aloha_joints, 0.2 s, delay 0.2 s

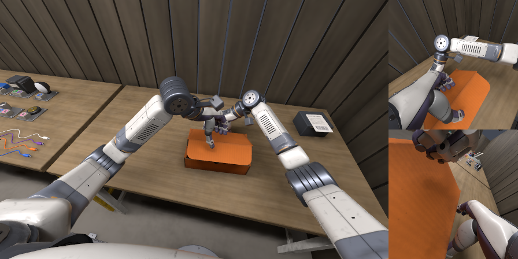R joints 52 9 -38 61 73 -84 -59, 606 -14 48, -7 7 -99, 1 100 7, 96, tips 15 -12 123, 21 101 126, 4 107 125, -13 107 121, -28 104 102. L joints 46 21 -40 119 53 -93 47, 462 -10 190, -25 -32 -92, -89 45 9, 62, tips 15 -8 124, 21 -85 125, 4 -85 125, -13 -86 122, -28 -88 109. Torso joints 681. Base. Camera 128 13 591, 66 11 -74, 17 -99 0
[0.803, 0.358, -0.694, 2.071, 0.927, -1.630, 0.818, 0.65, 0.015, -0.008, 0.124, 0.021, -0.085, 0.125, 0.004, -0.085, 0.125, -0.013, -0.086, 0.122, -0.028, -0.088, 0.109, 0.911, 0.164, -0.666, 1.064, 1.270, -1.460, -1.024, 1.00, 0.015, -0.012, 0.123, 0.021, 0.101, 0.126, 0.004, 0.107, 0.125, -0.013, 0.107, 0.121, -0.028, 0.104, 0.102, 0.681, 0.000, 0.000, 0.000]

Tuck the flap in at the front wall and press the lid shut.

[0.609, 0.452, -0.748, 2.265, 0.608, -1.400, 0.816, 0.65, 0.015, -0.008, 0.124, 0.021, -0.085, 0.126, 0.004, -0.085, 0.125, -0.013, -0.086, 0.122, -0.027, -0.088, 0.109, 0.910, 0.164, -0.666, 1.066, 1.269, -1.460, -1.023, 1.00, 0.015, -0.012, 0.123, 0.021, 0.106, 0.123, 0.004, 0.106, 0.126, -0.013, 0.107, 0.121, -0.028, 0.104, 0.102, 0.681, 0.000, 0.000, 0.000]
